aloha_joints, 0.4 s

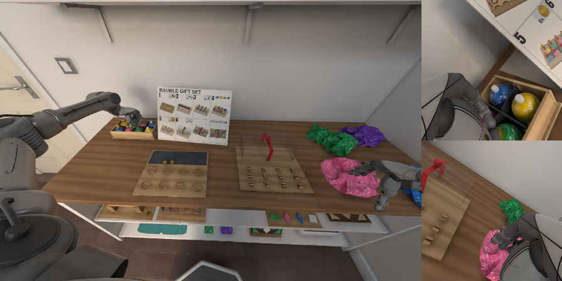R joints 52 108 -59 125 -106 45 -134, 478 -400 959, 0 0 -100, 100 0 0, 104, tips 9 -10 133, 25 112 135, 6 113 135, -11 113 131. L joints 49 76 -52 68 101 -47 -21, 694 616 869, 0 0 -100, -96 29 0, 0, tips 18 -40 121, 19 -61 123, 7 -47 76, -11 -45 66. Torso joints 667. Base. Head 14 42. Camera 135 21 1372, 72 18 -67, 24 -97 0
[0.855, 1.330, -0.916, 1.190, 1.770, -0.825, -0.369, 0.00, 0.018, -0.040, 0.121, 0.019, -0.061, 0.123, 0.007, -0.047, 0.076, -0.011, -0.045, 0.066, 0.902, 1.882, -1.025, 2.178, -1.846, 0.786, -2.344, 1.00, 0.009, -0.010, 0.133, 0.025, 0.112, 0.135, 0.006, 0.113, 0.135, -0.011, 0.113, 0.131, 0.667, 0.000, 0.000, 0.000, 0.244, 0.733]

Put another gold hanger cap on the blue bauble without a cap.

[0.844, 1.410, -0.909, 1.345, 1.754, -0.825, -0.287, 0.14, 0.016, -0.029, 0.122, 0.017, -0.072, 0.123, 0.007, -0.047, 0.078, -0.011, -0.044, 0.070, 0.901, 1.883, -1.026, 2.179, -1.846, 0.785, -2.343, 1.00, 0.009, -0.010, 0.133, 0.025, 0.112, 0.135, 0.007, 0.113, 0.135, -0.011, 0.113, 0.131, 0.667, 0.000, 0.000, 0.000, 0.244, 0.733]
